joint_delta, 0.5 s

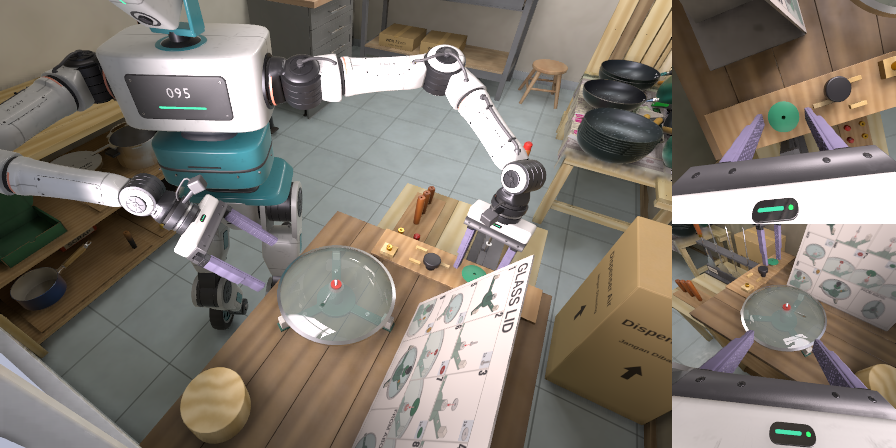R joints 89 16 -103 109 -105 28 -168, 365 181 126, 3 77 -64, 100 -4 0, 110. L joints 67 101 -89 78 109 -66 -66, 295 657 32, 14 -11 -98, -61 -80 1, 76. Torso joints 345. Base. Camera 834 355 716, -70 -4 -71, -5 100 0

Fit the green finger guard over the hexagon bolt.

L501503506502497493502478 B500500500
